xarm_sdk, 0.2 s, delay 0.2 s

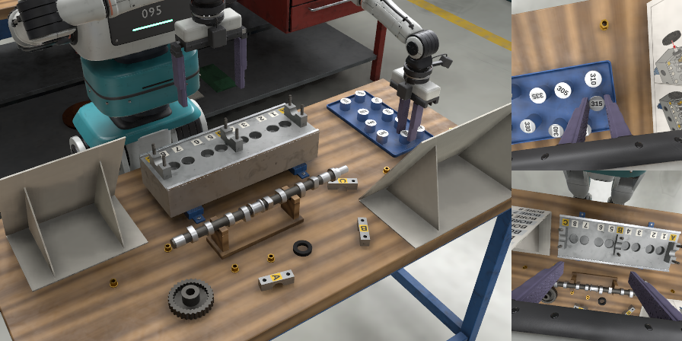R 372 26 294, 0 0 -100, 0 100 0, 128. L 454 561 33, 0 1 -100, 100 0 0, 30. Base. Camera 1396 -513 995, -66 42 -62, 54 84 0
right.set_servo_cartesian([371.6, 26.1, 294.3, 179.9, 0.1, -180.0])
right.set_gripper_position(850)
left.set_servo_cartesian([454.4, 561.2, 33.5, -180.0, -0.3, 89.8])
left.set_gripper_position(198)
base.move(0.0, 0.0, 0.0)

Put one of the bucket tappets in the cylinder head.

right.set_servo_cartesian([371.6, 26.2, 294.3, 179.9, 0.1, -180.0])
left.set_servo_cartesian([454.0, 560.8, 46.6, -180.0, -0.3, 89.9])
left.set_gripper_position(2)
